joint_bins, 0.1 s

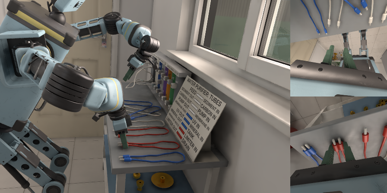R joints 126 68 -123 134 -124 65 -103, 403 -300 17, 26 -1 -97, 4 100 0, 28. L joints 140 3 -113 76 -47 100 35, 447 29 193, -44 24 -87, -50 -87 1, 28. Torso joints 364. Base. Camera 274 -1107 524, 22 91 -35, 98 -21 8

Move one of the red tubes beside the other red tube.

128 128 128 128 128 128 128 0 128 128 128 128 128 128 128 65 128 128 128 128
